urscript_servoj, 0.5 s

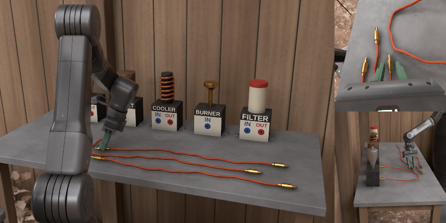R joints -41 37 84 26 63 -104, 410 338 25, -27 29 -92, 75 67 0, 30. Torso joints 345. Base. Camera -311 -729 589, 66 68 -33, 71 -70 -1
servoj([-0.7071, 0.6376, 1.4619, 0.4606, 1.0992, -1.8150])
rq_move(184)
set_torso([0.345])
set_base([0.000, 0.000, 0.0000])

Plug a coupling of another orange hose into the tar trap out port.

servoj([-0.7064, 0.6540, 1.4710, 0.4670, 1.0768, -1.8297])
rq_move(255)
set_base([0.000, 0.000, -0.0001])
